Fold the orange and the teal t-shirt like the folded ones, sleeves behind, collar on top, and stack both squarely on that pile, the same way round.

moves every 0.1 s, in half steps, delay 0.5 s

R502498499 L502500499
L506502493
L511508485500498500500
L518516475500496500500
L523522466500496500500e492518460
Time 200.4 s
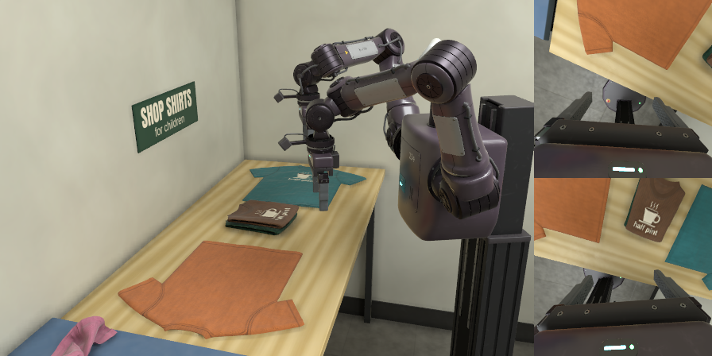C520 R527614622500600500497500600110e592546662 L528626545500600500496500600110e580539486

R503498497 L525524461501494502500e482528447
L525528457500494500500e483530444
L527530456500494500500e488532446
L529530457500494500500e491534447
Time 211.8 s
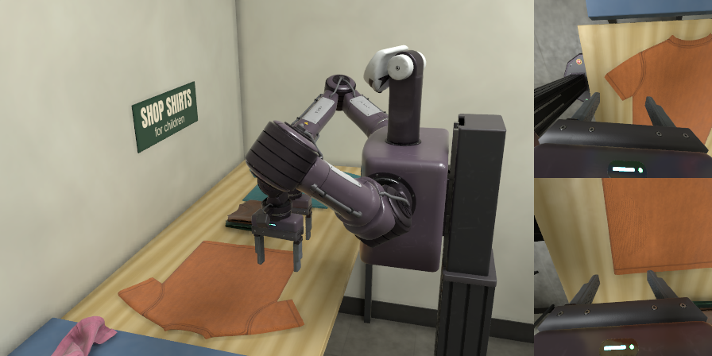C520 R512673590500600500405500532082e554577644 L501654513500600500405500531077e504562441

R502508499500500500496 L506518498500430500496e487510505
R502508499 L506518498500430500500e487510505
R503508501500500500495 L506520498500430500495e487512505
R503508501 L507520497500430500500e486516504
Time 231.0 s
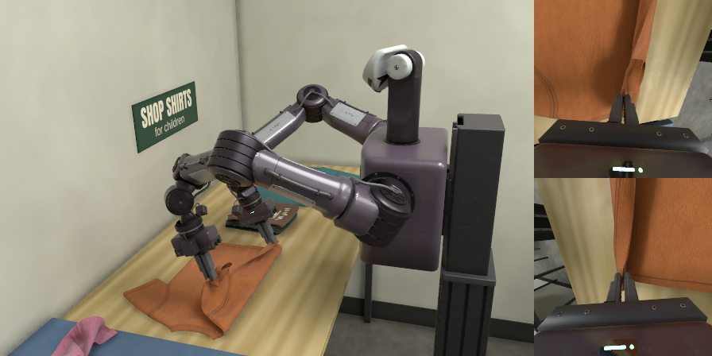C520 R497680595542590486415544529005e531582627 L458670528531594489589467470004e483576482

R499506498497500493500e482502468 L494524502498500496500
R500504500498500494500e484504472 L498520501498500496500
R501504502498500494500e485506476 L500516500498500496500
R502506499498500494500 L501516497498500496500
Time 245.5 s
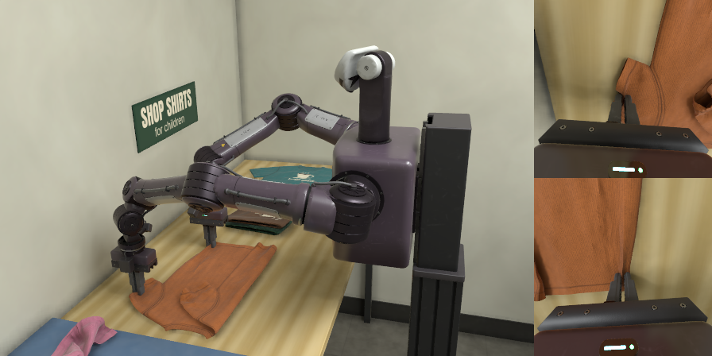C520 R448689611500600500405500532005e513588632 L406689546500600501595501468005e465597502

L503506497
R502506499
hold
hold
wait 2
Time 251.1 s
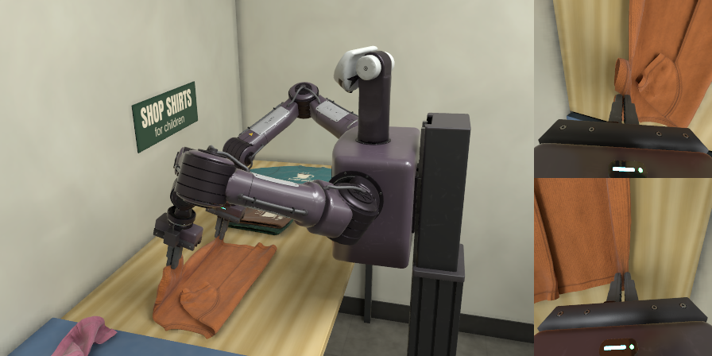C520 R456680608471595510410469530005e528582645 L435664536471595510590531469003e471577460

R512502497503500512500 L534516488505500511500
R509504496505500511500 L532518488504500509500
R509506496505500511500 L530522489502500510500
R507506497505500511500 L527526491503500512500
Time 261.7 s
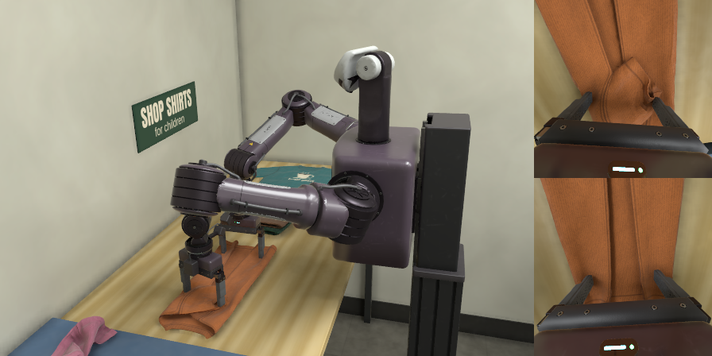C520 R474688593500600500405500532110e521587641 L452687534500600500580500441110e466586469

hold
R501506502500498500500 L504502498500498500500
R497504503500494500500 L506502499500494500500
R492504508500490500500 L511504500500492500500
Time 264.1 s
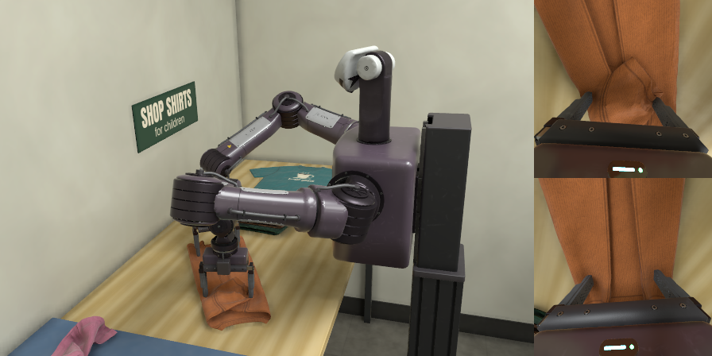C520 R454688600500600500403500475110e514586632 L468688538500600500600500494110e464591471

R478504499500478500500 L524502509499476498500
R477504497500476500500 L526504511499476498500
R476504495500476500500 L525504513500476500500
R477504492500476500500 L526502515500476500500
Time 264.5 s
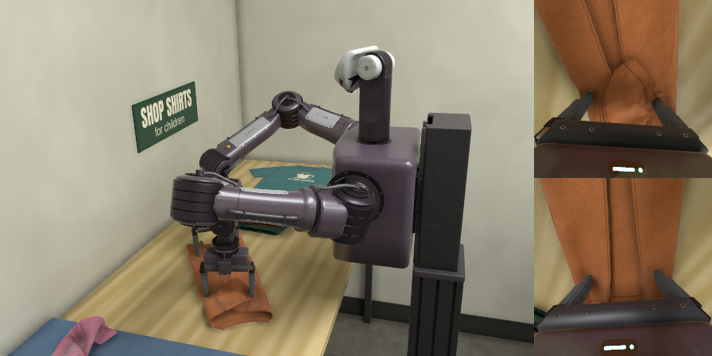C520 R454688600500600500404500473110e513586631 L468688539500600500600500496110e464591471

R479504492500476500500 L526502515500476500500
R478504490500476500500 L526502515499476498500
R478504490500476500500 L524502516499476498500
R480504489500476500500 L524504516500476500500
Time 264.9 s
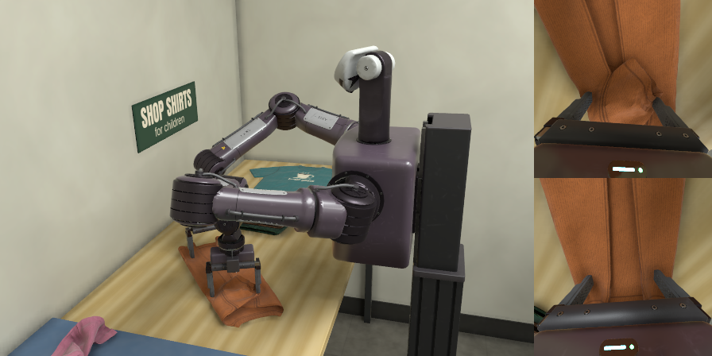C520 R448688599500600500410500457110e510586627 L473688541500600500599500514110e464593474

R481504486498476501500 L525504518500476500500
R482504484500476500500 L525502518500478500500
R485504485500476500500 L523502518500476500500
R484504483500476500500 L521504519501476497500
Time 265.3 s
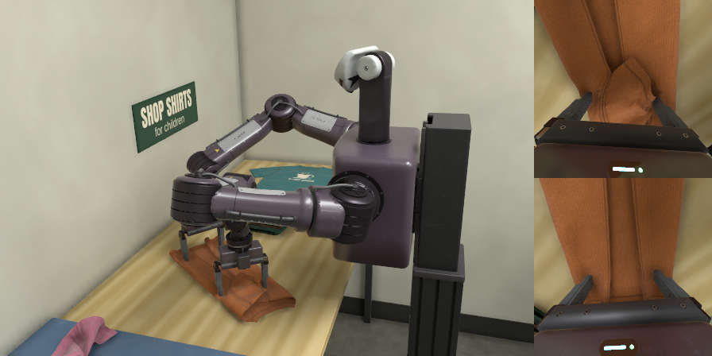C520 R443688598500600500419500442110e507587621 L477688545501600499595500531110e463594478

R486504482500476500500 L520502522501476497500
R485504480501476502500 L522502521500476500500
R487504479498476501500 L522504521500476500500
R491504480500478500500 L519502520500478500500
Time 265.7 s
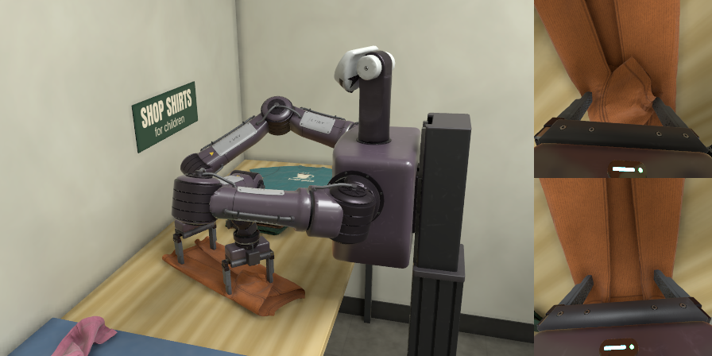C520 R438688594500600500430500428110e505587616 L482688549500600499588500547110e463596483

R492504482500480500500 L517502519500480500500
R492502482500480500500 L515502520500482500500
R495504483500484500500 L514502518502484499500
R497504484498486501500 L513502514502484499500
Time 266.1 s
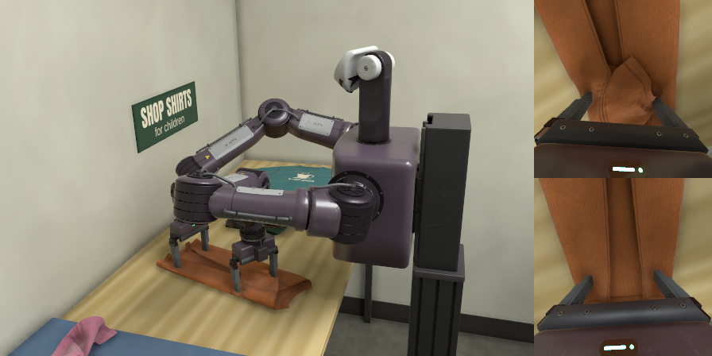C520 R435688591500600500444500417110e503588610 L486688553501600500578500562110e462597488

R499502487498488501500 L511502511500488500500
R500504489500490500500 L509502511499490498500
R499504492500492500500 L508502508
L503502503500496500500
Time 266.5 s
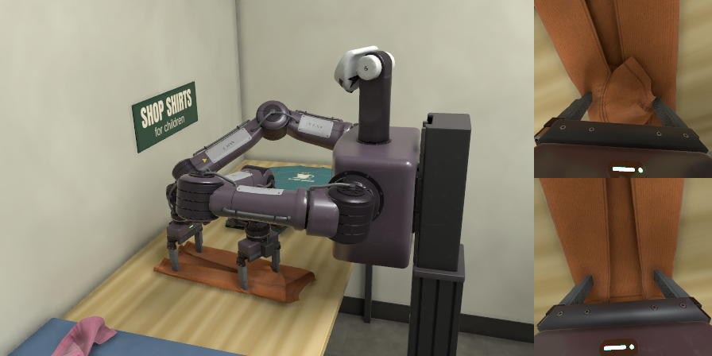C520 R433688587500600500456500410110e502588605 L489688557500600500569500572110e463599493

L503502501
hold
hold
hold
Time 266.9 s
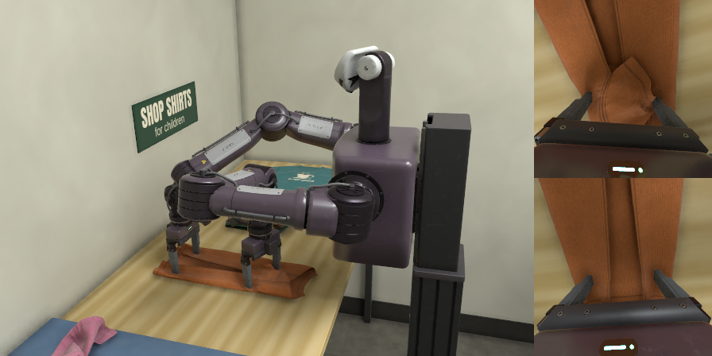C520 R432688585500600500463500407110e501588604 L490688559501600500564500577110e463599495

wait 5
R504498498 L503496501e499494498
R504490498 L503490501e503478501
R504484498e499504503 L502484499e504474498
R502476499e500502504 L502478499e503474497
R503472501e501498502 L500474500e503474497
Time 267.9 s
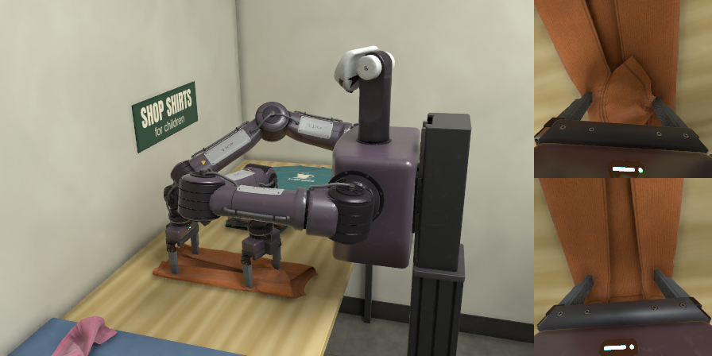C520 R432688585500600500463500407110e501588603 L490688559501600500563500578110e463599495

R503472501e502498499 L500474500500502500497e506470498
R504476500500502500500e499500498 L500476500e507470497
R504482500500506500494e499504498 L498478501500506500493e506468498
R503486503500516500500 L491482499500514500500e507468497
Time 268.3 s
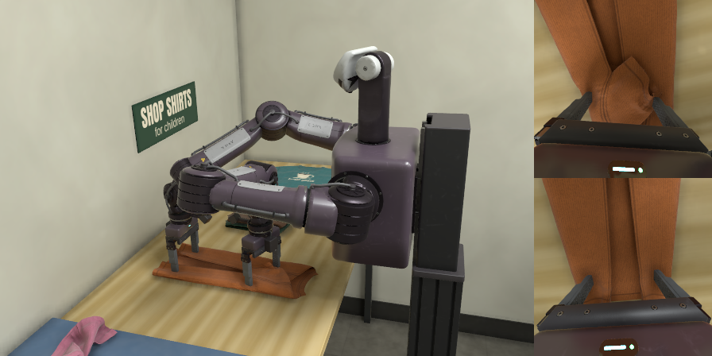C520 R432685585500600499463500407110e501587605 L490685559501600500563500578110e464594495

R504490509500526500488 L483484496500522500495e509464492
R505490513500530500500 L475486493500524500500e507470486
R507490517500530500484 L470486491500524500494
R507492521500528500500 L460486489501524502500
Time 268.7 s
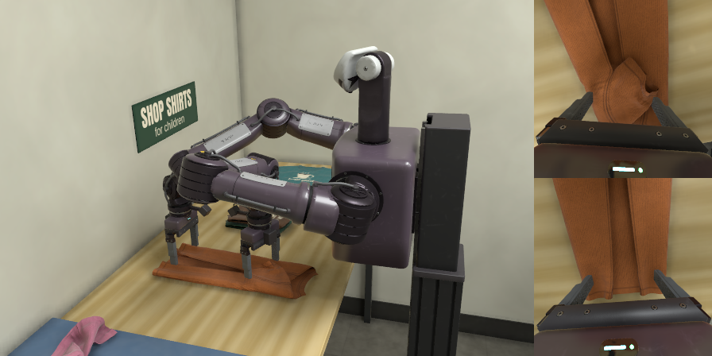C520 R432680585500600499461499408110e502586606 L489680559501600500565500576103e465587495

R509494522500528500494 L455488487501524502495
R508492525500528500500 L453490487500524500500
R507492527500528500495 L450490489500526500494
R507494527500530500500 L448490490500526500500
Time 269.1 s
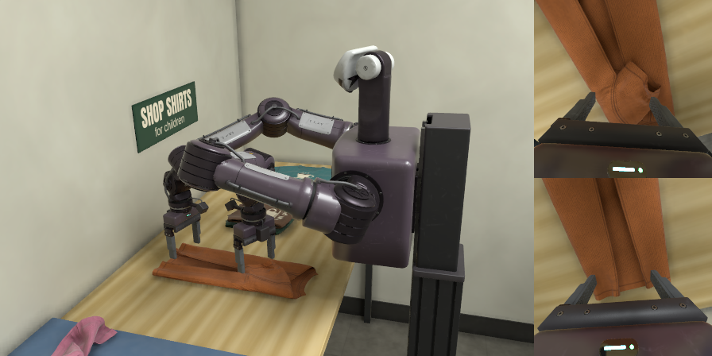C520 R433678588500600499443499418093e503586609 L484677558501600500577499564092e467581492

R509494527500530500495 L447492492500524500494e504488490
R508494525500528500500 L446494495501524502500
R505496522500528500495 L449494498501524502495
R504496520502528499500 L453496503500524500500
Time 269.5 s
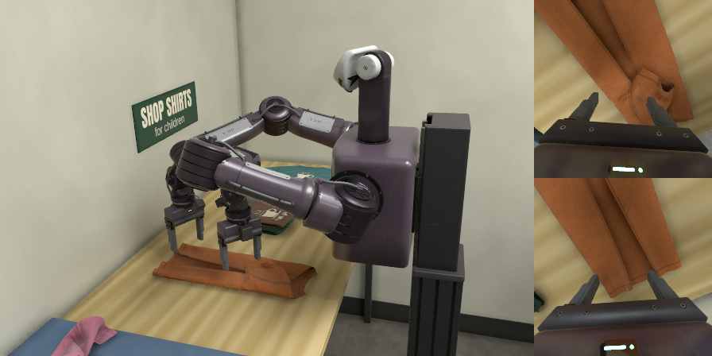C520 R434677593500600499426499433082e504586613 L473674555501600500588499548081e467579487

R504496516502528499495 L455496506500524500495
R502498510500528500500 L455498513501524502500
R501500506500528500495 L457500516501522502496
R501500506500528500500 L456500519501520502500
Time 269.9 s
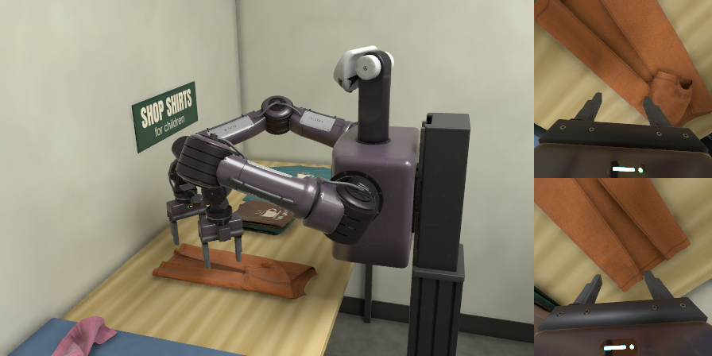C520 R435676599500600499413499451072e506587617 L461673554501600500595499530070e468577485

R498500505500528500495 L453500522500520500495
R496502506500528500500 L449502524500522500500e506504550
R498504505500528500495 L450504526501522502496e509504551
R498504505500528500500e492508486 L449502524501520502500
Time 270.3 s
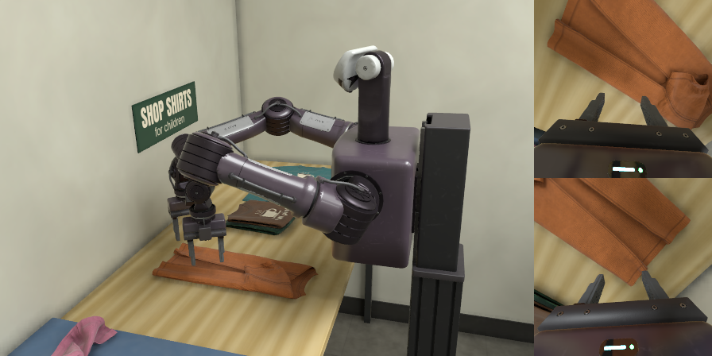C520 R434675601500600500404500471062e506588618 L450673557501600500599499512061e468577489

R497502503500528500495 L451502523500520500495
R497502503500528500500e494504485 L453504522501522502500
R499506503500528500495 L456506523501522502496
R498506501500526500500 L460506519500520500500e506538550
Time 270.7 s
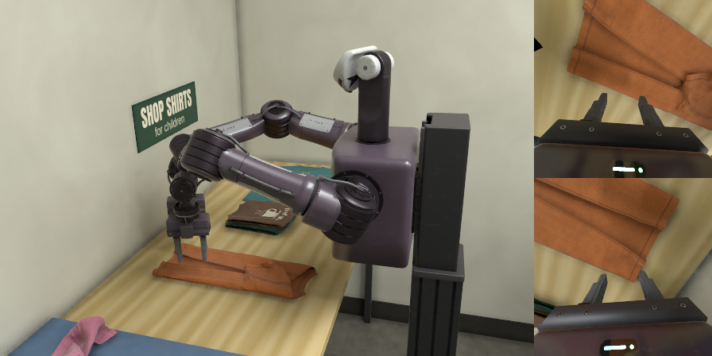C520 R433676603500600500400500493052e505590618 L439674562501600500600499496052e469577498

R498506501500526500496 L466506517501520502495e504542544
R501506502500528500500 L475508513501522502500e508528538
R503506501500526500500 L482506508500520500500e512516534
R504508500501516502500 L487508505501512502500e510514528
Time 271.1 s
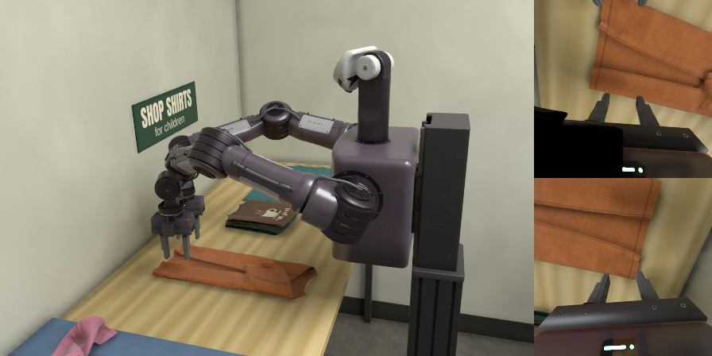C520 R432677604500600500401500515042e504591617 L428675567501600500598499479043e471581508

R504512498 L492514501e504520520
R504514498500502500500 L493520499
R504516498 L496526500
R504516498 L498524501500500500500
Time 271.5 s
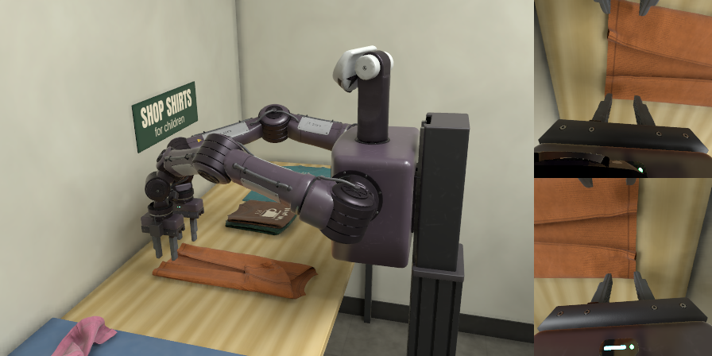C520 R431679604500600499406500534038e504593616 L421677571501600500593499464038e473586516

R504514498 L500520500
R504510498 L501516497
R504508498 L503512497
L503506497
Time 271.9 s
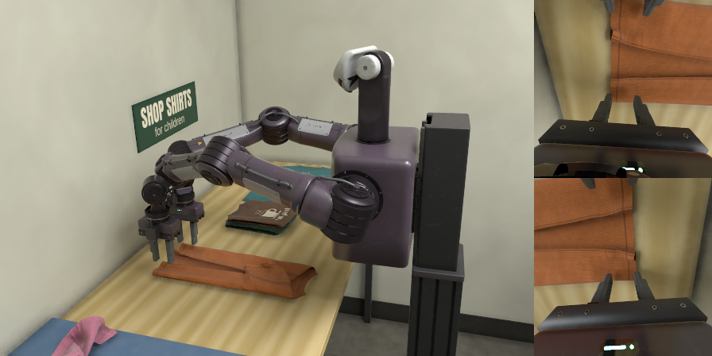C520 R431682604500600499407500537038e503595617 L419681571500600500593500463038e473589518

hold
hold
hold
hold
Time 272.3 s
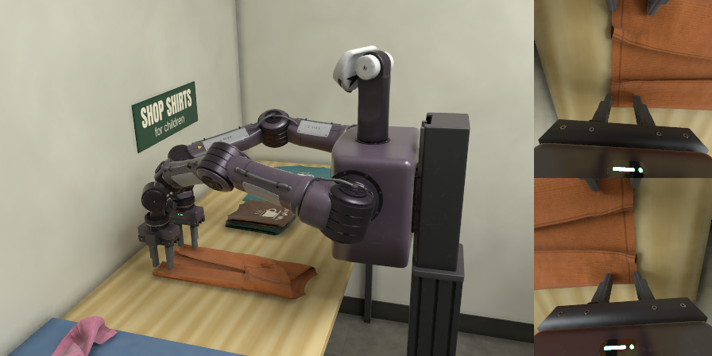C520 R431685604500600499407500537038e503597617 L418685572500600500593500462038e473592519

L502498495
L504498494
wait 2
R506500499
R506506498 L503506497
R504512498 L503512497
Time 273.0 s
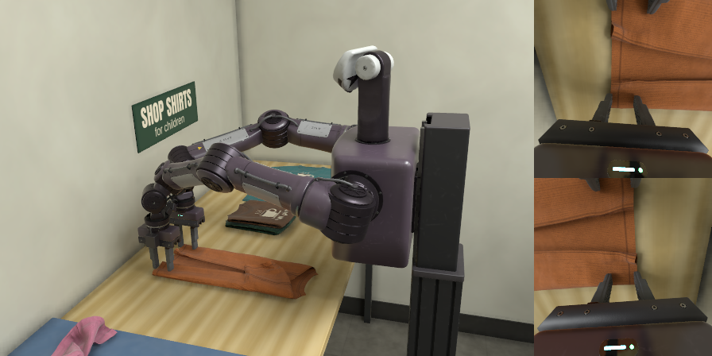C520 R431685604500600499407500537038e503597617 L418685571500600500593500462038e472592519

R502514499 L503514497
R502512499 L503514497
R504510498 L503512497
R504508500 L503508497
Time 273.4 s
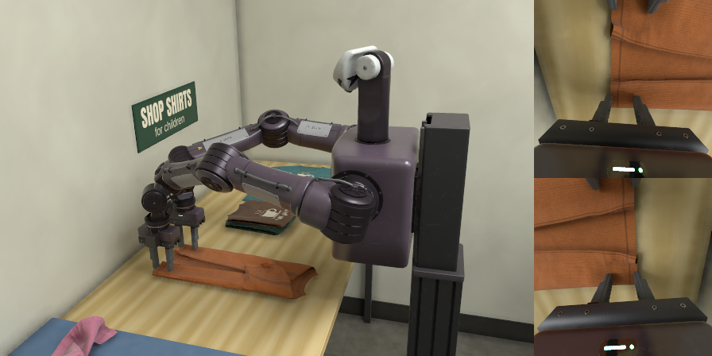C520 R431686604500600499407500537038e503597617 L418686571500600500593500463038e472592519

L503508497
hold
hold
hold
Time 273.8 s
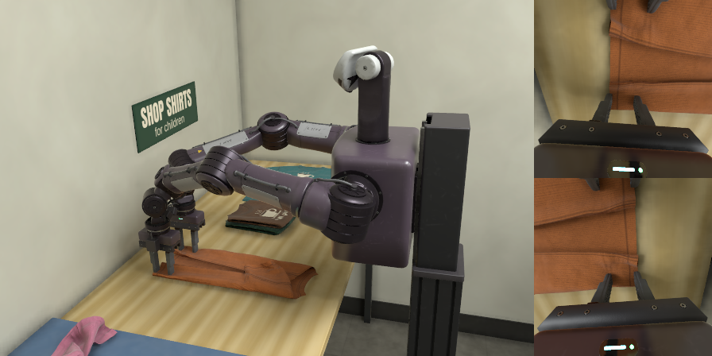C520 R431688604499600500407500537038e503598616 L418689571500600500593500463038e472594519

hold
R504506498500500500490 L503506497500500500490
R504506498500500500490 L503506497500500500490
R504506500501500497490 L503506497499500498490
hold
R504506498500500500500 L505504496500500500497
R504506498500498500496 L505506496
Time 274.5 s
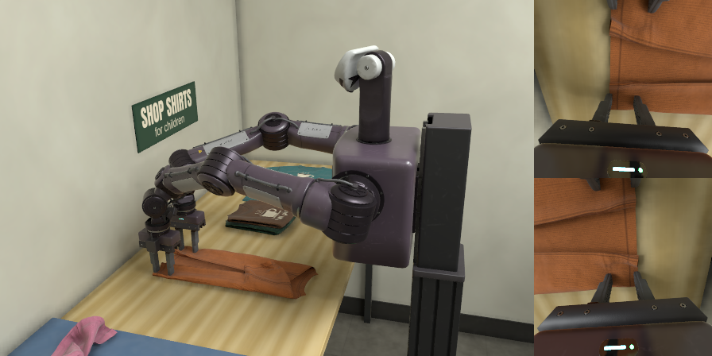C520 R431688604499600499407499537038e503599616 L418689571500600501593500463038e472595519

hold
R504506498500500500500
R504506498500500500497
hold
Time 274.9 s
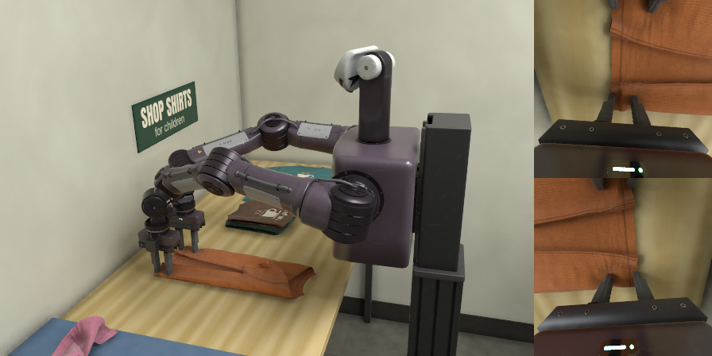C520 R431688604500600500407500537029e503599616 L418689571500600501593500463029e472595519

R504506498500500500490 L505506496499500498490
L505506496499500498490
L503506497500500500497
R504506500499500498500
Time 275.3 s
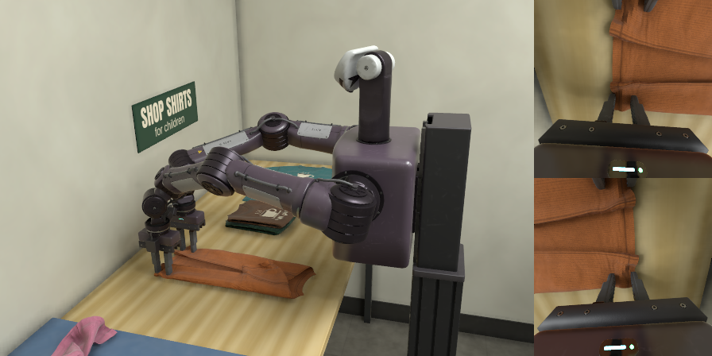C520 R431688604499600500407499537025e503599616 L418689571500600501593500463027e472595519

hold
R504506498
R504506498500500500492 L505506496497500499492
R504506498500500500492 L505506496497500499492
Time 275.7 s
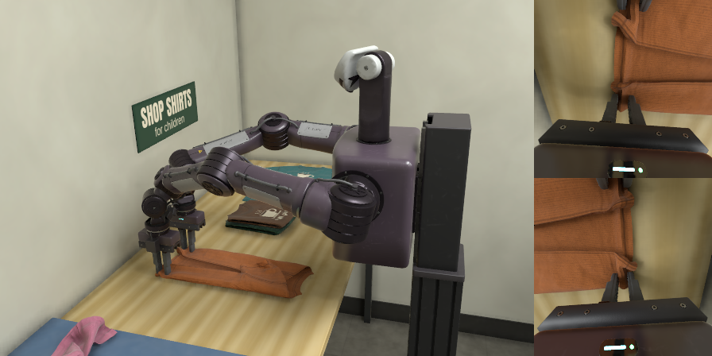C520 R431688604499600500407499537016e503598617 L418689571500600501593500463018e472595519

R504506498500500500492 L504506498500500500495
R504506498501500497493 L504506498500500500495
R506506498501500497495
R506506498500500500495
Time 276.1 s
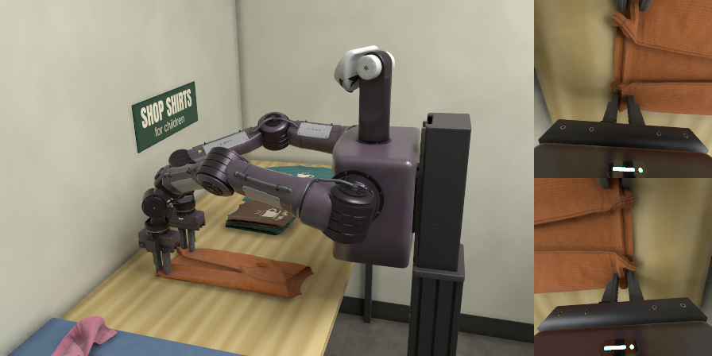C520 R431688604499600500407500537016e503599616 L418689571500600501593500463011e472595519

R504506498500500500495
hold
hold
hold
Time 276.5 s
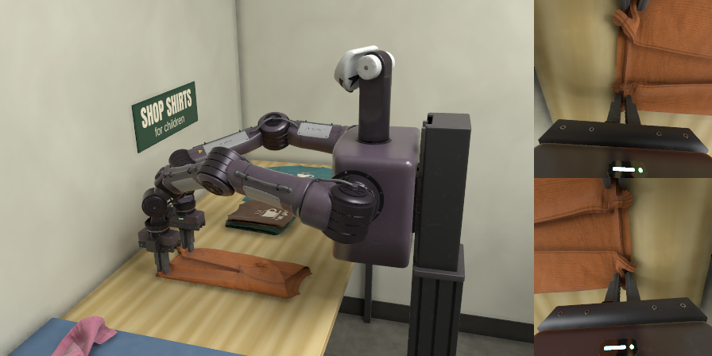C520 R431688604500600500407500537009e503599616 L418689571500600500593500463007e472595520

hold
L505508496
hold
hold
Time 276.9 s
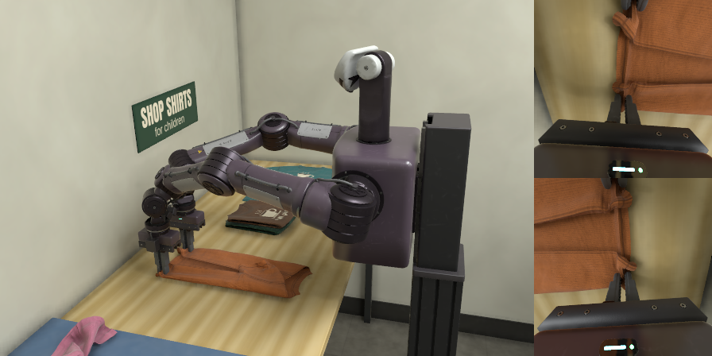C520 R431688604500600500407500537007e503599616 L418689571500600500593500463007e472595520

hold
R504498500500498500500 L506500498500500500500
R504492500 L506492498
R506482498 L505484496501500502500
R507472497502500504500 L507474495502500504500e496494491
R509464496 L510466493502500504500e495494487
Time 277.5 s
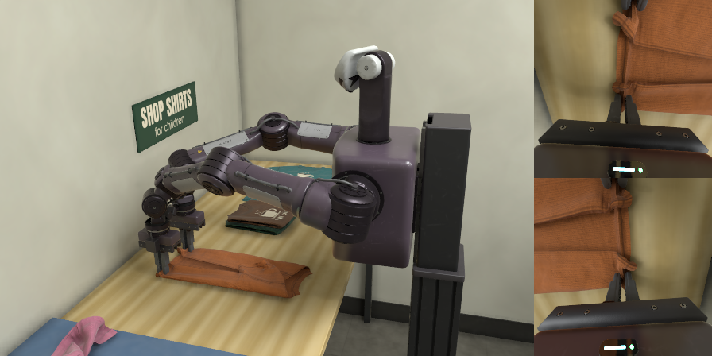C520 R431688604500600500407500537007e503599616 L418689571500600500593500463007e472595519

R511462495502500504500 L510462493502500504500e494492485
R513460495502500504500e511470511 L514460492502500504500
R517460495502500504500e514466512 L518458490502500504500
R521458493502500504500e514470512 L520458491502500504500
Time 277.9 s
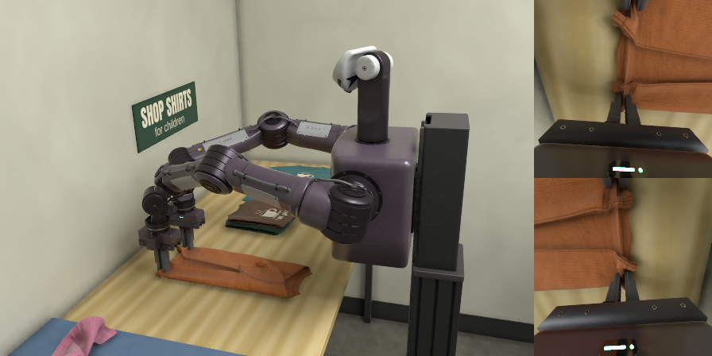C520 R432685604499600500407499537007e504596618 L418686571499600501593501463007e471592517

R524460490502500504500e517472514 L522460491502500504500
R526460489502500506500e516470513 L526462489502500506500
R528462488e520466511 L528462488
R531464487502500504500e520470511 L530462485502500504500
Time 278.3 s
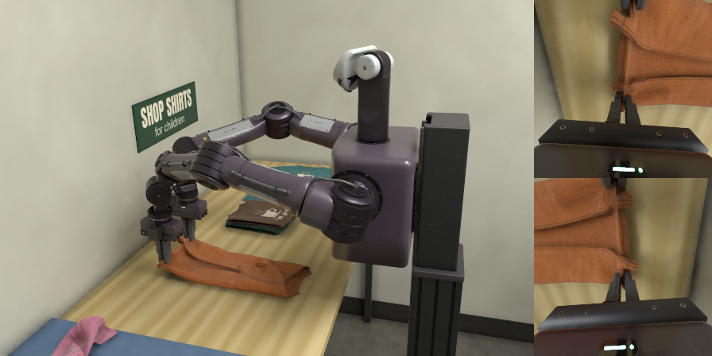C520 R434676603496600501407495537007e507589622 L421677570496600502593505463007e470587511

R534466488502500504500 L532464484502500504500
R535466485502498504500 L535468485502500504500
R535468485502500506500e522472510 L537470484502500504500e508472473
R539470484e525466507 L539470484502500506500e511470474
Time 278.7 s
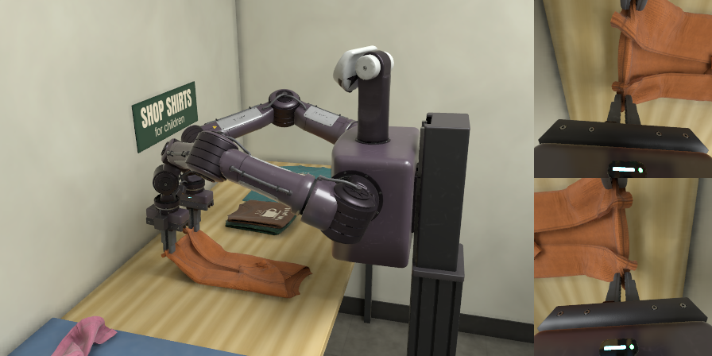C520 R439668601492600503407492537007e512581626 L426668568493600503593508463007e470579503

R540472483502500504500e523474508 L540472483
R541476485502500504500 L540476483502500504500
R539480485502500504500 L539480484502500504500
R533484486502500504500 L535484485502500504500
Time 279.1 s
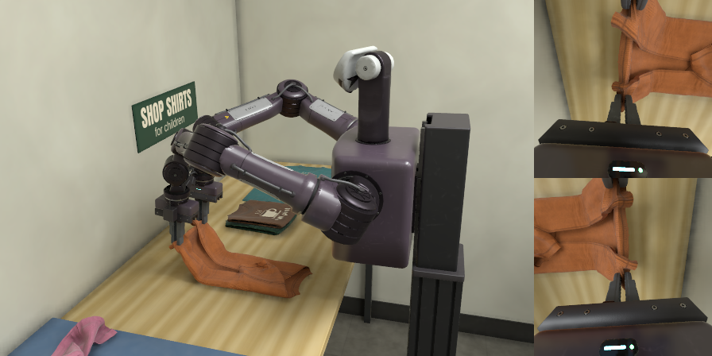C520 R446661598489599504408488536007e518575630 L433661565489599505592512463007e471573495

R529488487e513482499 L529488487
R524490490501500502500e511478495 L524490490499500503500
R520492491e508484494 L519492490
R513496495
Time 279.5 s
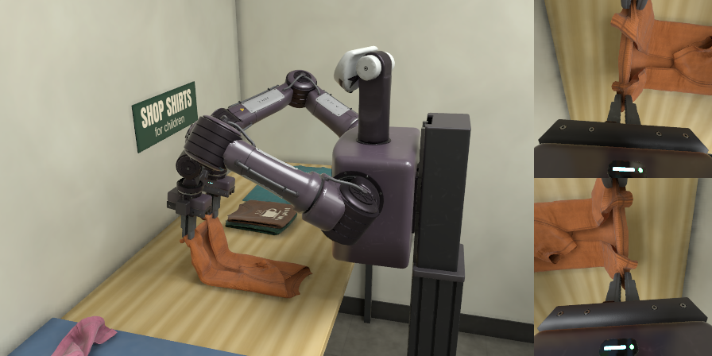C520 R455655595485599505408485536007e524570634 L442656562486599506592515464007e472568488

hold
hold
hold
hold
